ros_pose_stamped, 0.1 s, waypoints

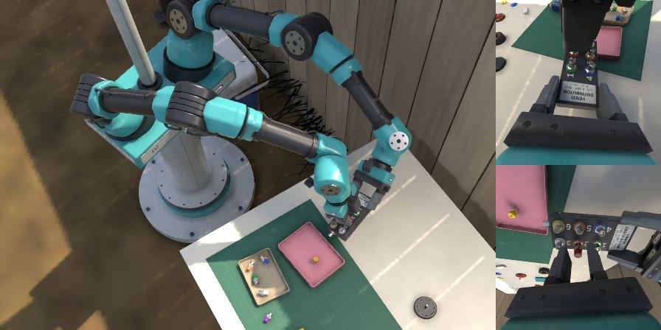R 813 -7 122, 28 6 -96, -25 97 -1, 28. L 808 71 82, 13 -87 -47, -96 1 -29, 60. Camera 1122 -541 1585, -37 29 -88, 74 67 -10
right_pose: {position: {x: 0.8127, y: -0.0065, z: 0.1221}, orientation: {x: -0.124, y: 0.982, z: 0.012, w: 0.144}}
right_gripper: {position: 0.0284}
left_pose: {position: {x: 0.8083, y: 0.0715, z: 0.0817}, orientation: {x: 0.547, y: -0.660, z: 0.440, w: 0.266}}
left_gripper: {position: 0.0597}

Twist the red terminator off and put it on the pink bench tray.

right_pose: {position: {x: 0.8140, y: -0.0059, z: 0.1181}, orientation: {x: -0.124, y: 0.982, z: 0.013, w: 0.140}}
left_pose: {position: {x: 0.8084, y: 0.0717, z: 0.0829}, orientation: {x: 0.546, y: -0.658, z: 0.444, w: 0.269}}
left_gripper: {position: 0.0499}
